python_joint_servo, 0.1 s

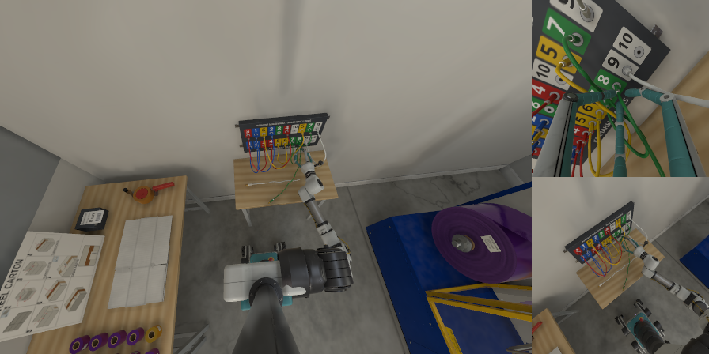R joints 3 26 -16 100 -18 -20 -137, 706 -292 167, 98 8 -17, -17 -4 -98, 19, tips 0 -16 199, 15 8 199, -13 6 199. Torso joints 432. Base. Camera 43 -14 1137, 45 -4 -89, -9 -100 0
arm.servo_j([0.045, 0.456, -0.272, 1.754, -0.318, -0.354, -2.395])
arm.gripper.move(0.019)
arm.move_thumb(0.000, -0.016, 0.199)
arm.move_index(0.015, 0.008, 0.199)
arm.move_middle(-0.013, 0.006, 0.199)
torso.move(0.432)
base.move(0.000, 0.000, 0.000)

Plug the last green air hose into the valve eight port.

arm.servo_j([0.044, 0.472, -0.277, 1.781, -0.310, -0.378, -2.391])
arm.gripper.move(0.022)
arm.move_thumb(0.000, -0.017, 0.199)
arm.move_index(0.015, 0.009, 0.199)
arm.move_middle(-0.015, 0.009, 0.200)
base.move(0.000, 0.000, 0.001)
